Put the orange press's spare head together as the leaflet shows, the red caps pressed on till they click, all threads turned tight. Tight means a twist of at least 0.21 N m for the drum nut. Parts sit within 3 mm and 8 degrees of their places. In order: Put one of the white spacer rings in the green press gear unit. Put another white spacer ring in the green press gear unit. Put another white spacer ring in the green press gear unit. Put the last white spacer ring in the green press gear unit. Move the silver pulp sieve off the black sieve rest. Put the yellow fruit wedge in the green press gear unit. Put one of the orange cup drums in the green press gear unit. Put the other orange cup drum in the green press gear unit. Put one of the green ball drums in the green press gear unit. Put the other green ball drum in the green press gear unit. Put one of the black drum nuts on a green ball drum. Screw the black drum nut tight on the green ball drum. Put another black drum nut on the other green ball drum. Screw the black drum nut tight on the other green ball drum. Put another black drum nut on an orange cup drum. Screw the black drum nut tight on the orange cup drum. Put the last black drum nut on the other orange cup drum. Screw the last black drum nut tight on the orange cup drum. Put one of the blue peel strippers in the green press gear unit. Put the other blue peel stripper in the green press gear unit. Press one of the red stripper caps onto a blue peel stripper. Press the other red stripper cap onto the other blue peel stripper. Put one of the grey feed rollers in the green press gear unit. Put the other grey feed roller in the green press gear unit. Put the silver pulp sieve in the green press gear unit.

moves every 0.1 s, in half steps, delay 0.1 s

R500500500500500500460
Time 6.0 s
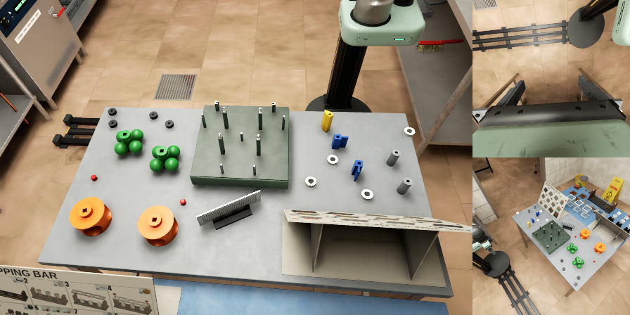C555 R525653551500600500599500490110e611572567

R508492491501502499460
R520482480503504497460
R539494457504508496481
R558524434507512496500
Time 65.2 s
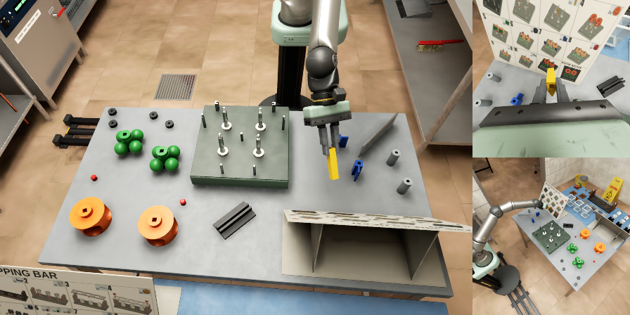C555 R550677374511572432404490474017e557611501

B500472500
B500463500
B500455500
B500448501
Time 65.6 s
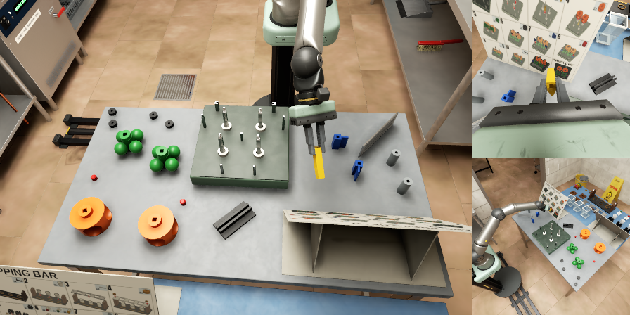C555 R537677376511572432404490474017e541611502

B500443501
B500438500
B500435500
B500433500
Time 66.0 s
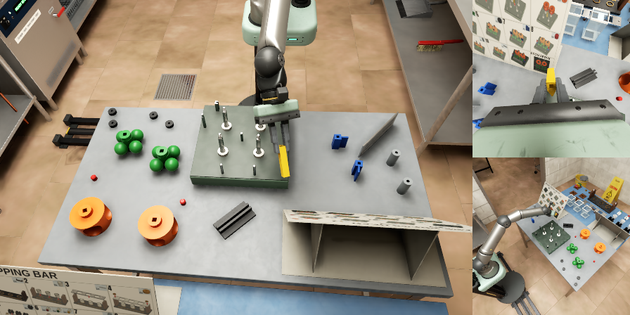C555 R515677378511572432404490474017e522611504

B500433500
B500434501
B500436501
B500440500
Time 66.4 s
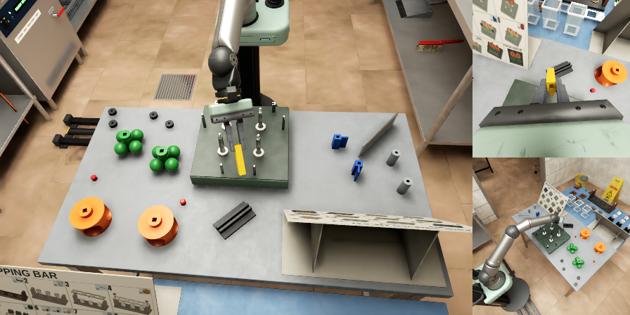C555 R485677381511572432404490474017e492611507

B500445500
B500451500
B500458500
B500467500
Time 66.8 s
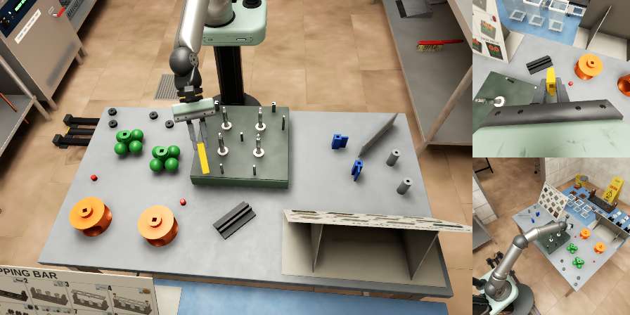C555 R458677384512572432404490473017e463611510

B500476500
B500485500
hold
hold
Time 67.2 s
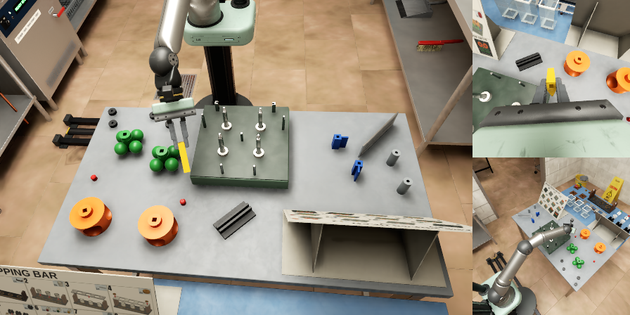C555 R448677385512572432404490473017e456611511

hold
hold
hold
hold
